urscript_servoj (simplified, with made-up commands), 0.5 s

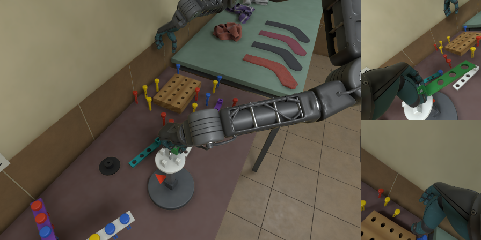R joints -30 12 -28 135 -41 -97 77, 282 -210 248, 0 0 -100, 57 -82 0, 60, tips 15 9 124, 21 84 125, 4 84 125, -12 85 122. L joints 18 52 -33 89 86 -59 -56, 484 300 222, -6 -2 -100, -43 90 1, 18, tips 15 -31 124, 23 -64 125, 5 -64 125, -10 -43 56. Torso joints 571. Base. Camera 668 667 797, -32 -59 -74, -89 46 2
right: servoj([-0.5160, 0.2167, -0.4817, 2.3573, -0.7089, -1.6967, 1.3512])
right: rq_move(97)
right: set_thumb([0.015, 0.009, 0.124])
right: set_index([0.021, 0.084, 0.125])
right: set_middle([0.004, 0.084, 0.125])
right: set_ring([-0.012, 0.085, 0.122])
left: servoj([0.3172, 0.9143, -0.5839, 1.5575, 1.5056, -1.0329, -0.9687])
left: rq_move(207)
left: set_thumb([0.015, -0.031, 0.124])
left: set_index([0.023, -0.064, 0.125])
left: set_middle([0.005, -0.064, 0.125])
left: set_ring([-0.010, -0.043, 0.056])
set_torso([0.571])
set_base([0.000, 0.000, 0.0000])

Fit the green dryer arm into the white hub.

right: set_middle([0.004, 0.085, 0.125])
right: set_ring([-0.013, 0.085, 0.122])
left: servoj([0.3158, 0.9061, -0.5868, 1.5447, 1.5026, -1.0273, -0.9786])
left: rq_move(174)
left: set_thumb([0.015, -0.024, 0.124])
left: set_index([0.024, -0.071, 0.125])
left: set_middle([0.005, -0.071, 0.125])
left: set_ring([-0.010, -0.042, 0.058])
set_base([0.000, 0.000, -0.0003])
